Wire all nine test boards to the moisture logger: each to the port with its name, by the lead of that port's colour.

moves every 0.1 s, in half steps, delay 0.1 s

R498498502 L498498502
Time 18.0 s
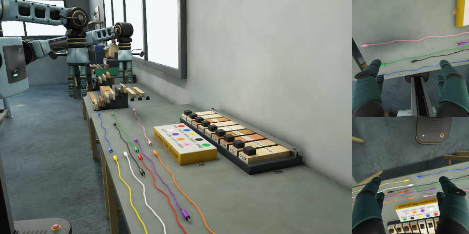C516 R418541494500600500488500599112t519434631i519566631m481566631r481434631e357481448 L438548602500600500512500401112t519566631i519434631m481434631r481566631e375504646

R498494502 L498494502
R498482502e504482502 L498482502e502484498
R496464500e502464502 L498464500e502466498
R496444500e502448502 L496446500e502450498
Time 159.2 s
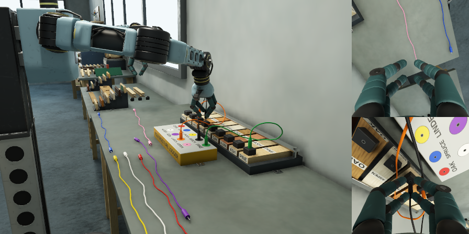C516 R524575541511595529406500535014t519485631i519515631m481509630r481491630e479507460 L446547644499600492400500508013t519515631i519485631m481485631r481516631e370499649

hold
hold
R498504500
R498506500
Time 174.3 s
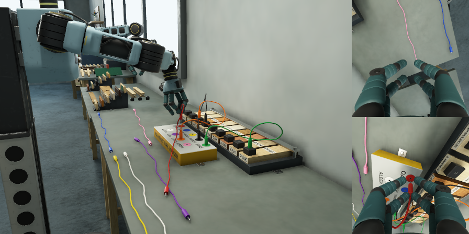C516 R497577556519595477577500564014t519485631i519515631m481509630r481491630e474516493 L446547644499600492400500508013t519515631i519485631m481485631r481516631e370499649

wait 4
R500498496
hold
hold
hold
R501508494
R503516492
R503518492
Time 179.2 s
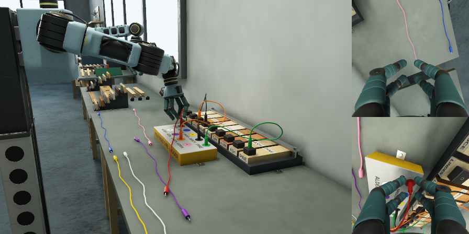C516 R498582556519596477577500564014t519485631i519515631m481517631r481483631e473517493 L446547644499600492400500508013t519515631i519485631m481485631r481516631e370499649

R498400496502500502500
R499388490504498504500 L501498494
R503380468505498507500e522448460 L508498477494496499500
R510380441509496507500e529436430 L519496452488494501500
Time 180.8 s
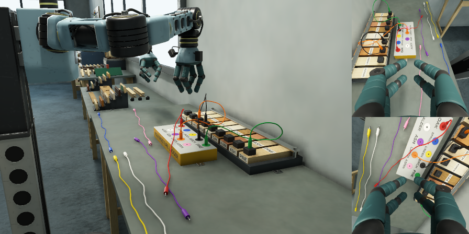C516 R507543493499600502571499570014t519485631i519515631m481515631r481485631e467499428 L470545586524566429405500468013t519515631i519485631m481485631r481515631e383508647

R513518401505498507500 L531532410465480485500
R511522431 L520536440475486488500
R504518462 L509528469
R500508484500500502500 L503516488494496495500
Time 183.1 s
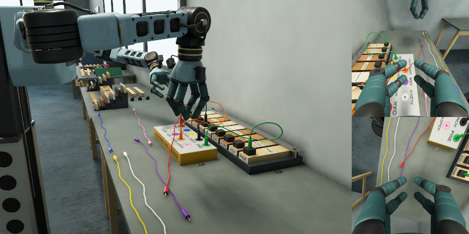C516 R501547430495600507582500557014t519485631i519515631m481515631r481485631e441499391 L487552529524544413404500473013t519515631i519485631m481485631r481515631e409518626

B490455426
B490457428
B491461434
B492465442
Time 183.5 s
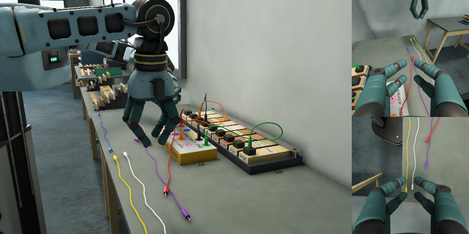C516 R481547386496600508593500538014t519485631i519515631m481515631r481485631e413499361 L488552486505544410400500495013t519515631i519485631m481485631r481515631e433518597

B494472454
B496480467
B498489481
hold
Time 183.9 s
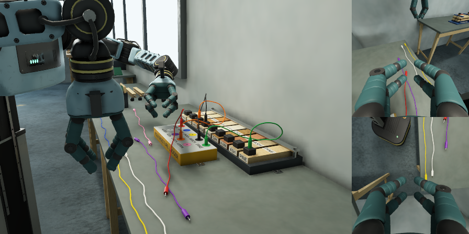C516 R464547363498600509597500526014t519485631i519515631m481515631r481485631e392499345 L484552461494544411400500507013t519515631i519485631m481485631r481515631e445518576

hold
hold
hold
hold
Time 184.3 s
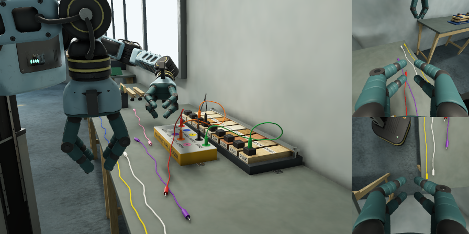C516 R464547363497600508597500525014t519485631i519515631m481515631r481485631e390499344 L484552461493544410400500508013t519515631i519485631m481485631r481515631e446518574

hold
hold
hold
L502500484498500500500
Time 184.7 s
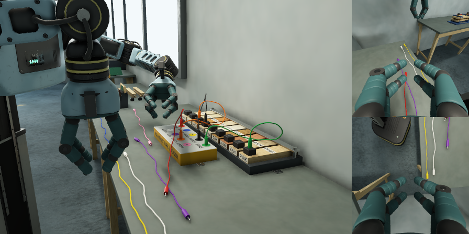C516 R464547363497600509597500525014t519485631i519515631m481515631r481485631e390499344 L484552461493544410400500508013t519515631i519485631m481485631r481515631e446518574

L506500460
L513502431494500499500
L516508413492500499500
L516538411490498501500
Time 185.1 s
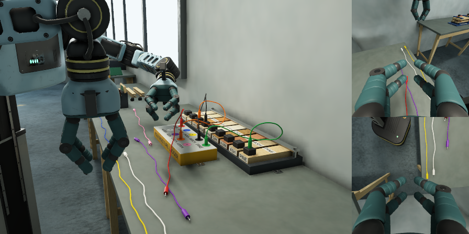C516 R464547363497600508597500525014t519485631i519515631m481515631r481485631e390499344 L486552453493542410400500508013t519515631i519485631m481485631r481515631e449520569

L515572423490498501500
L509602447488498501500
L505618468488498501500e479578442
L501618486490498499500
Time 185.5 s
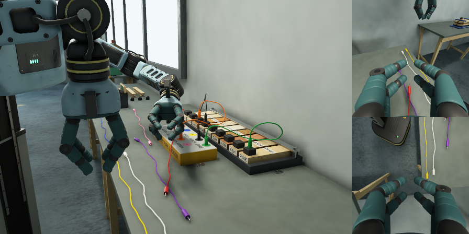C516 R464547363497600508597500525014t519485631i519515631m481515631r481485631e390499344 L488564440492536407400500508013t519515631i519485631m481485631r481515631e452530557

L498608496494498499500
L498592500496498500500
L498574502
L498554502
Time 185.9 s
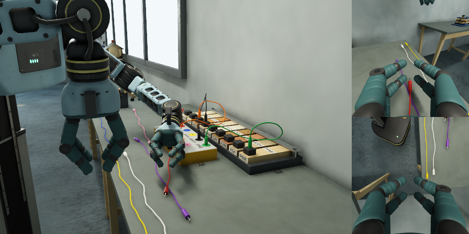C516 R464547363498600508597500525014t519485631i519515631m481515631r481485631e390499344 L489582439493532406400500508013t519515631i519485631m481485631r481515631e447541549

L498536504
L498520504
L498512502
hold
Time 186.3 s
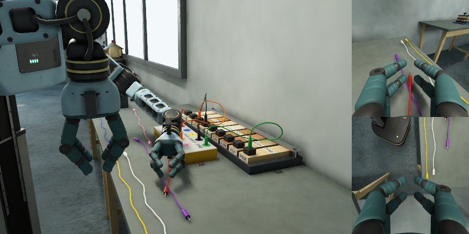C516 R464547363497600509597500525014t519485631i519515631m481515631r481485631e390499344 L488588439493532406400500507013t519515631i519485631m481485631r481515631e445545546

L500502502
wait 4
L498502498
L497506494
L497518494
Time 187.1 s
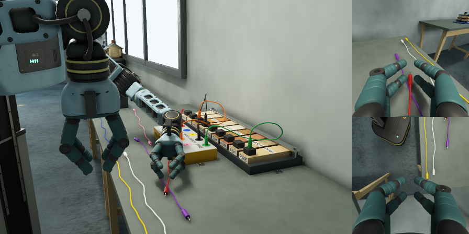C516 R464547363497600509597500525014t519485631i519515631m481515631r481485631e390499344 L489589439493532406400500507013t519515631i519485631m481485631r481515631e445545545

L496528496500498500500
L498532500
L498530502
L498520502
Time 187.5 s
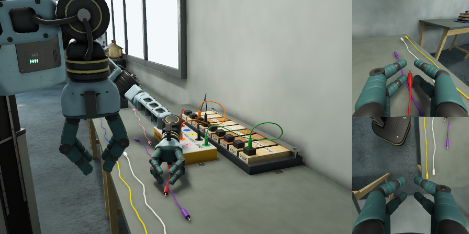C516 R464547363497600509597500525014t519485631i519515631m481515631r481485631e390499344 L488593438494532406400500506013t519515631i519485631m481485631r481515631e444547543

L498512502
L496504502
L490502501
L482500502
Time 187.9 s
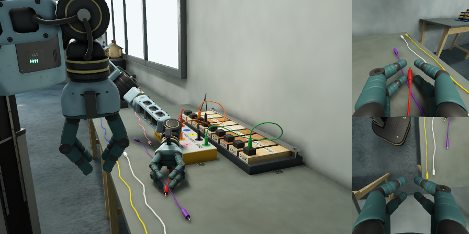C516 R464547363497600509597500525014t519485631i519515631m481515631r481485631e390499344 L488596437494532406400500506013t519515631i519485631m481485631r481515631e443548541

L474498504
L467498505e494500522
L465498505
L470498503
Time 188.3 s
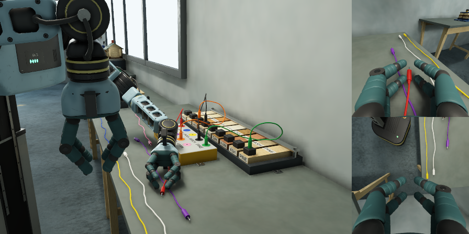C516 R464547363497600509597500525014t519485631i519515631m481515631r481485631e390499344 L485596438494532406400500506013t519515631i519485631m481485631r481515631e442548544

L476498504
L486494503
L496486504
L499476506
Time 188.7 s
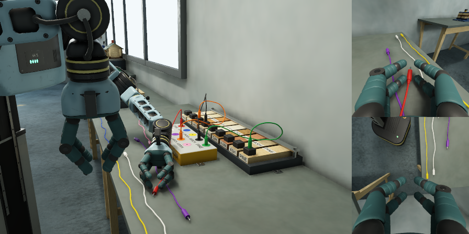C516 R464547363497600509597500525014t519485631i519515631m481515631r481485631e390499344 L480596438494532406400500506013t519515631i519485631m481485631r481515631e441548546

L501466510
L499466510
L499470510
L499480506
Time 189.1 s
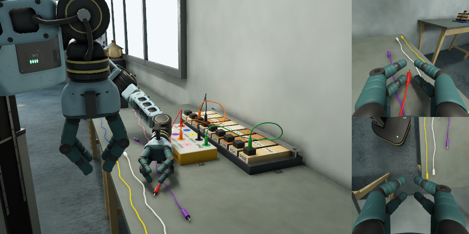C516 R464547363497600509597500525014t519485631i519515631m481515631r481485631e390499344 L481591439494533406400500506013t519515631i519485631m481485631r481515631e442546549

hold
hold
hold
hold
L502500500
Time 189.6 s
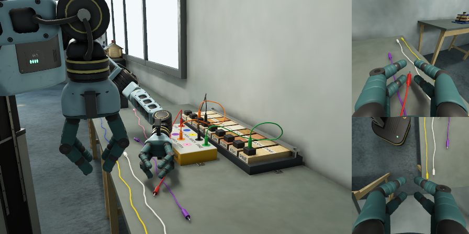C516 R464547363497600509597500525014t519485631i519515631m481515631r481485631e390499344 L481589440494532406400500506013t519515631i519485631m481485631r481515631e442545551

L506506497
L508518497500498500500
L506532499
L502536500
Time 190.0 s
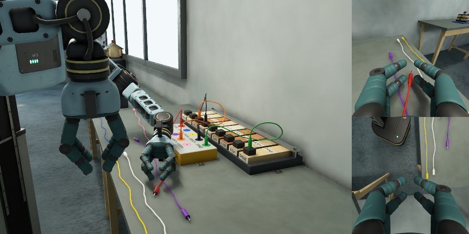C516 R464547363497600508597500525014t519485631i519515631m481515631r481485631e390499344 L482591439494532406400499506013t519515631i519485631m481485631r481515631e442546549

L500534502
L498526502
L498518502500498498500
L498510502
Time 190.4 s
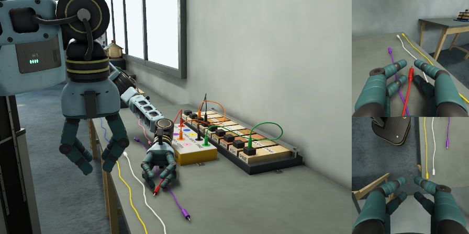C516 R464547363497600509597500525014t519485631i519515631m481515631r481485631e390499344 L482597439495532406400499505013t519515631i519485631m481485631r481515631e441549546

hold
L500502502
hold
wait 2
Lm500517494r500482494
